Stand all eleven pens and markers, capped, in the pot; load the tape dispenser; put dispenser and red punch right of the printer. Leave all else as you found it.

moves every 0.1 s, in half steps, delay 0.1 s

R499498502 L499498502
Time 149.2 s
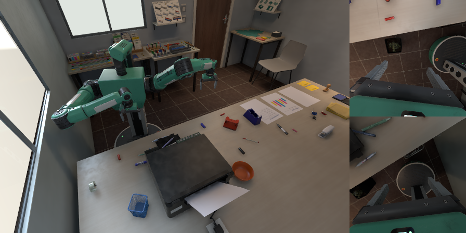C542 R418692460500600499401500488110e336650419 L566682543500600500401500489110e510600474

R499494502 L499494502
R499484502e500486500 L497484503e500486497
R497470503e500472500 L497468503e500470497
R497458503e500460500 L497456503e498460499
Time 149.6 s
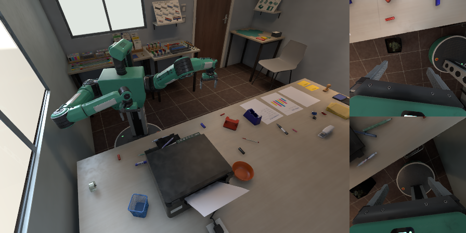C542 R418690460500600500401500488110e336648419 L566679543500600501401500489110e509599474

R497448500e500456500 L496448502e497460497
R497448500e500456500 L497448500e497458497
R499454502e500458500 L499452502e498460499
R497462503e500462500 L499460502e500464497
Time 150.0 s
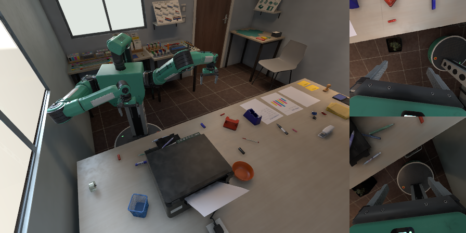C542 R418679460500600500401500488110e336639419 L566668543500600501401500489110e509589474

R497462503e500464500 L499462502e500464497
R499460502e500464500 L499460502e500462497
R499458502e500462500 L497456503e500462497
R497460503e500462500 L496458502e500464497
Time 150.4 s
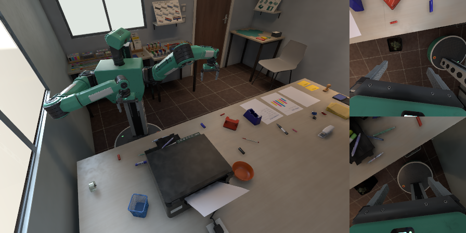C542 R418669460500600500401500488110e336627419 L566658543500600501401500489110e509578474

R496462502e500464500 L497462500e500464497
R497464500e500466500 L499464502e501464498
R499472502e500470500 L497472503e504466498
R497486503e500482500 L497484503e504480498
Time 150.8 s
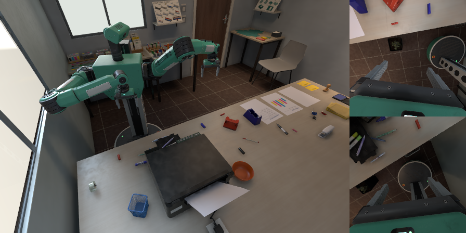C542 R418662460500600500401500488110e336621419 L566652543500600501401500489110e509572474

hold
R499498502
hold
hold
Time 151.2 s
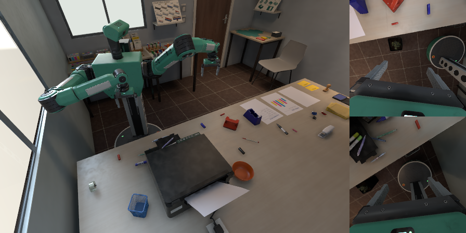C542 R418662460500600500401500488110e336619419 L566651543500600501401500489110e510569474

R501468498500510500460 L501488474498500499460
R505436497500524500460e505454507 L506476444496498499460
R509410489500536500460e498410517 L509466413496498499460
R513392482500544500460e498396524 L512460397496498499460
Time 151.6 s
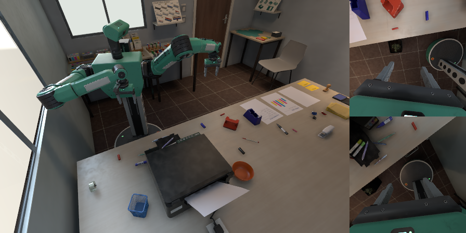C542 R419650458499600500400499505067e336608421 L567647531501600499401501488069e503569468

R517386468498550499460e499414526 L513456387493498499460
R521392452500552500480e495416530 L514456385493498499479
R522404432501552498500e494418534 L514456385493496499500
R522418413500552497500e501440527 L514456383493496499500
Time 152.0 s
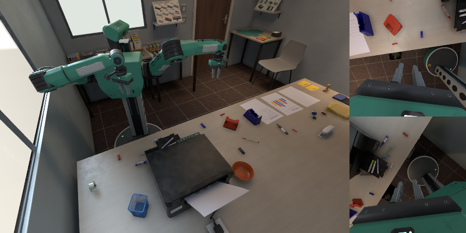C542 R424628449499600500408499538026e336592426 L571639508501600495401501487026e494571462

R521436399498550499500 L514456383493498499500
R523450391500548500500e524466518 L514456383493498499500
R523460391500546500500e530462523 L516456387493498499500
R519464398498542499500e538476517 L516454387491498498500
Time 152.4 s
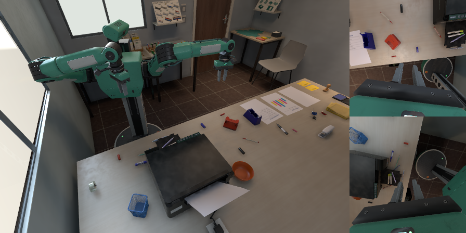C542 R429615426500600501429499570026e338581431 L574630481502600490401500484026e486573456

R515472418497534500500 L514456388491496498500
R508480441497524500500 L514456385493496499500e497506495
R503490469497512500500 L514456383493498499500e504504498
R501498490498504499500 L514454385491498498500e511508499
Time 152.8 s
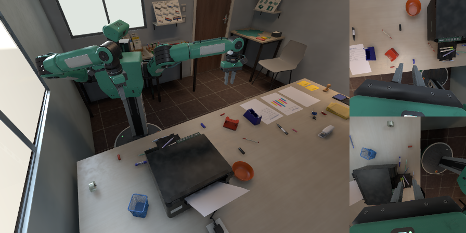C542 R433610409500600500447500585026e345578434 L578621455503599486402500482026e484575454

L513456390491498498500e521510500
R496498502 L514458395494498498500e529510504
L511466417494498498500e529508506
L508476441e524508505
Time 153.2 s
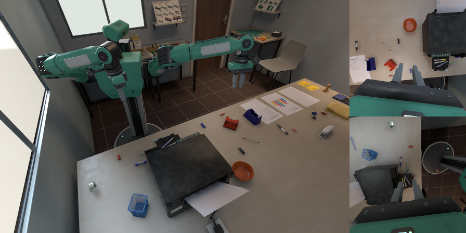C542 R433610409500600500448500585026e346578434 L581612431504598482402500481026e487576454

L504484471496498499500
L501492493
hold
R497498503
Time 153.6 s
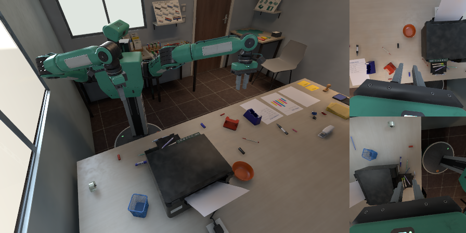C542 R433610409500600500448500585026e346578434 L582610425504598480402500480026e490577455

hold
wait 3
R496496505 L495494506
R495496506
hold
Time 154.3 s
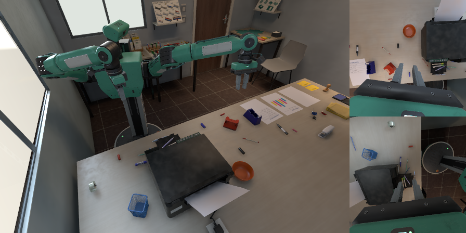C542 R433609409500600500448500585026e346578434 L582609425505598479402500480026e490576455

R496498502 L496496502
hold
hold
B500500502
B500499508
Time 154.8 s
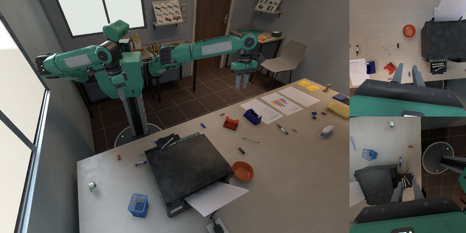C542 R432609409500600500448500585026e345578434 L582609425505598480402500480026e490576455

B501497515
B502496523
B502496530
B502495536
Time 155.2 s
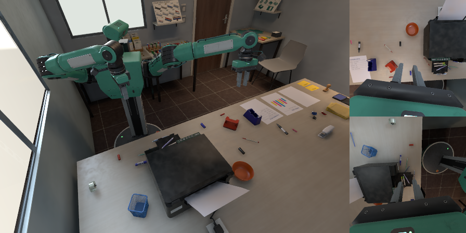C542 R437609411500600500444500583026e349578432 L586609433506598480403500475026e493576459

B503493542
B503492549
B504492555
B504492559
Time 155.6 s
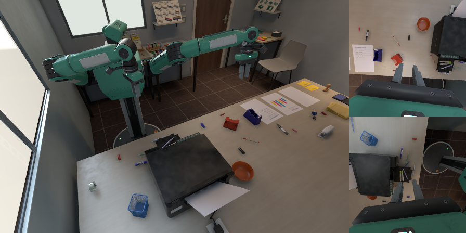C542 R452609416500600500434500575026e361578425 L596609457508598481407500463026e500576471

B504491564
B504489569
B505489573
B506489576
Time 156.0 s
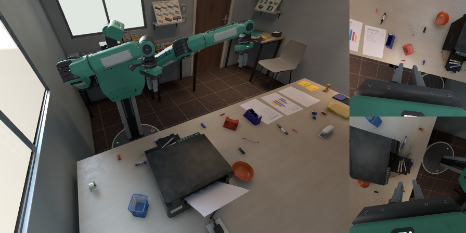C542 R472609427500600500420500560026e381578419 L605609496512598483416500446026e508576491

B506488578
B505488580
B505488582
B506488582
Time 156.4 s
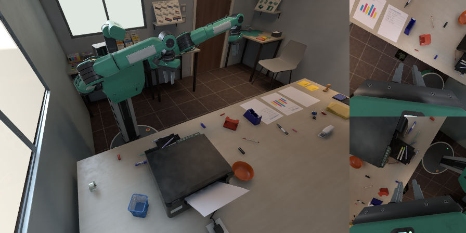C542 R492610446500600500408500540026e407578416 L605609545515598486432500427026e513576517

B506488582
B506488581
B506488580
B505488578
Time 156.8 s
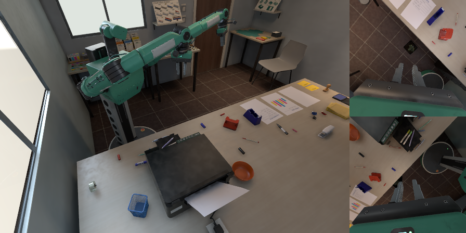C542 R509609471500600500401500515026e433578420 L593609595519598490452500412026e511576545

B505488576
B505489573
B505490569
B504491564
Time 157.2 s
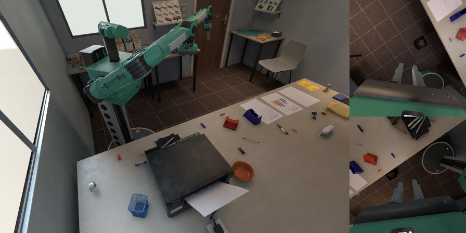C542 R517609497500600500400500492026e456578430 L571609637520598495474500403026e502576569

B504491559
B504492554
B503493548
B502494542
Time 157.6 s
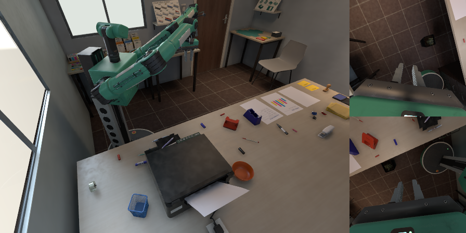C542 R520609518500600500404500473026e472578441 L546609666521598499492500400026e492576586

B502494536
B502495530
B502497522
B501498515
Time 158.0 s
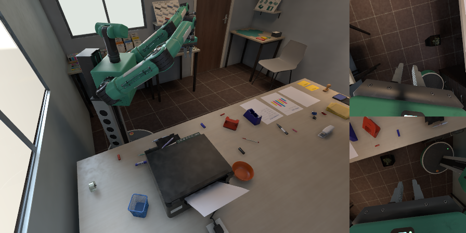C542 R520609532500600500407500462026e481578450 L529609682521598501504500400026e484576596

B500499508
hold
hold
hold
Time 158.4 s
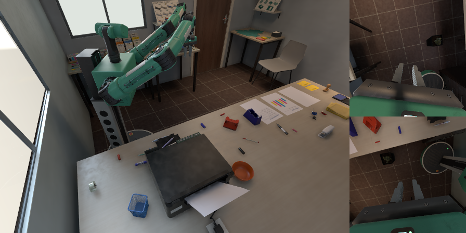C542 R520609535500600500409500460026e483578452 L524609685521598502507500400026e481576598

hold
hold
hold
R511488472503506497507 L504504501515502507500
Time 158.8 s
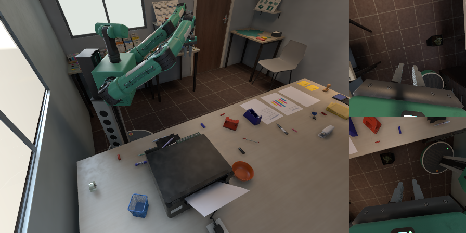C542 R520609535500600500408500460026e483578452 L524609685521598502507500400026e482576598

R526476446505512494500 L513512503529506515500
R542466417508516494500 L526518501543508524500
R552460403509518492500 L530520505552510529500
R558456396508520491500 L533524507558512531500e546582437
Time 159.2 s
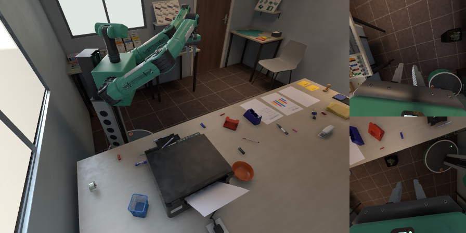C542 R527604522504600504405506469033e482577443 L528613686508596525500525403026e487583591

R555454397508522491500 L535524509559512530500e542590436
R550456393509524489500 L536522504559514530500e538602438
R547458390509522489500 L537520500559516532500e531610442
R545462386508522491500 L543520493559516532500e523614446
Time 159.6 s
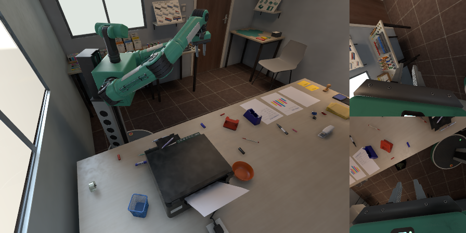C542 R540595499513599510402514486033e479576428 L537619688492576564480562424026e496602577

R542464383508522491500 L549522486558518534500
R535468383508522491500 L551522478557522536500
R531470381508522491500 L555526470557524536500
R527474380508522491500 L558528460557524536500
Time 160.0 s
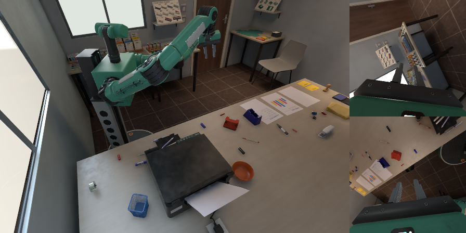C542 R549587473521597513402521504033e474577415 L548624685489538592452579462026e500628565

R522476379508522491500e474506451 L560532454554526536500
R518480375507522492500e472506452 L560538449552528537500
R512482376507522492500e475512452 L560542443552530537500
R508488377507522492500e475516452 L559548437554530536500e447640512
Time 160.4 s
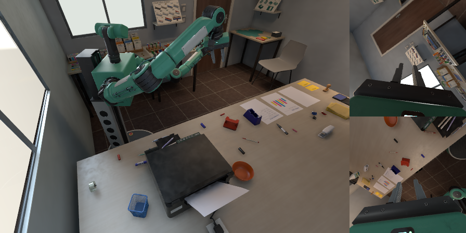C542 R555583445529594515406526522033e468578402 L562633674505497600427568506026e495657558

R504492376507522492500e474516454 L556552432554532536500e437646533
R499496375507522492500e473518455 L552554431552534537500e430636545
R494500376507522492500 L549552428552534534500
R486504375505522494500 L544550427552534532500
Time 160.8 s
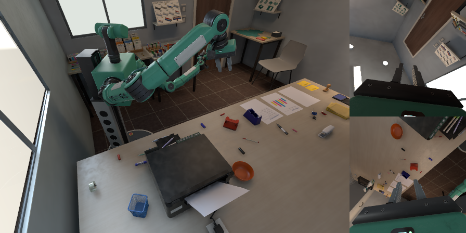C542 R556582417537592515412529539033e461582390 L575645659535464587419535547026e482687562

R484508375505520494500 L540544426550536530500
R481514378505520494500 L536536425550538530500e428572599
R475518378507522495500 L531528424550538527500e434554617
R470520382505522497500 L528516424549540526500
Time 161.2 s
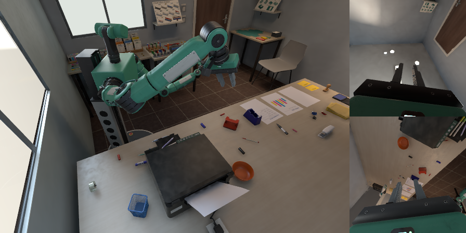C542 R553585389543589513421530554033e453587379 L584654641566449555433493574026e466706577

R466524383505520497500 L525506422546542526500
R463532386505520497500 L521492418544544525500
R458536387505522497500 L516482411544544525500
R454540391505522497500e455530464 L509474410543544527500
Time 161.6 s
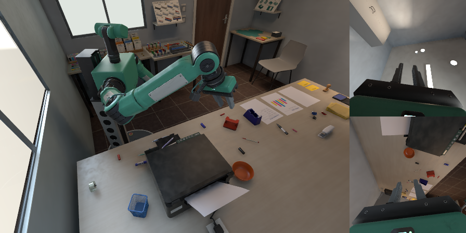C542 R545591363547588510432529567033e444594370 L590656622587453513463455581026e454710603

R450544393505520497500 L500466408540544530500
R446546398505520497500 L489464409538542533500
R444550399504520498500 L478468409537540537500
R443556404504518498500 L464476416534536543500
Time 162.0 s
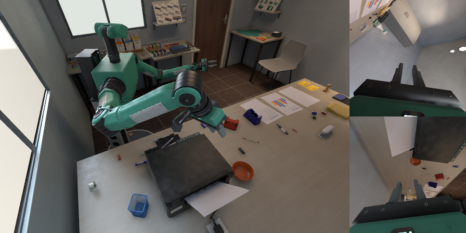C542 R533603336550586505445527579033e430604360 L589650598593482468508426567026e453687640

R439558408506518500500 L448486426533532547500e507358593
R434562411506520500500 L429496436533528550500e504378569
R433566416506520500500 L415506448533522550500e502408544
R430568421506518500500 L402516458532518552500
